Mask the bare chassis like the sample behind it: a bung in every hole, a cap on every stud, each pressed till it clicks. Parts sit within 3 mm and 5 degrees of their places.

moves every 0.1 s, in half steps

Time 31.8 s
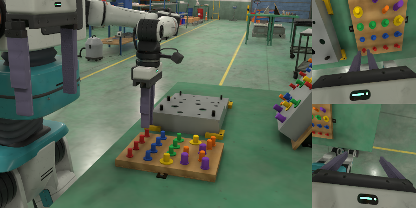C517 R455546397500600500472500404128e399503353 L496593493500600500471500404023e511525567

L500534500
L500520500500500500477
L500510500
hold
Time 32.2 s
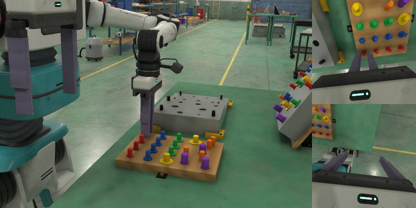C517 R455546397500600500472500404128e399503353 L496598493500600500471500404023e510528567

L500502500
hold
hold
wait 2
L500482500
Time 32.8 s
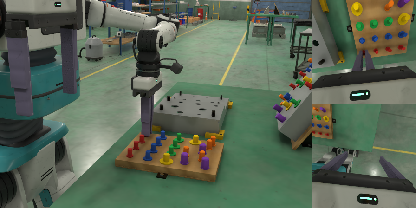C517 R455546397500600500472500404128e399503353 L496598493500600500471500404010e510528567

L503462505
L515448526
L529444549500498500500
L541452569500494500500
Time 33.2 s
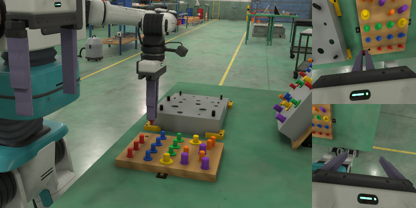C517 R455546397500600500472500404128e399503353 L501586500500600499473499404010e509522573

L548464583500488500500
L554474588502484500500
L555482591502484500500
L555486591502484500500
